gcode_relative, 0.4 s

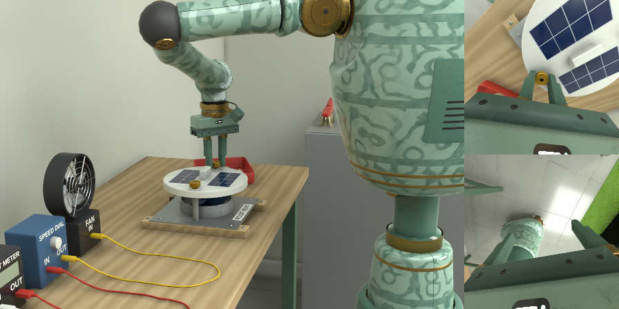R 373 -293 -9, 0 0 -100, 0 -100 0, 110. L 264 405 118, 0 0 -100, -23 97 0, 25. Base. Camera -1179 735 545, 93 -24 -27, -25 -97 -1

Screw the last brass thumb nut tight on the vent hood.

T2 G91 G1 X0.5 Y0.6 Z-0.2 A0.0 B-0.1 C-51.1 S0.0
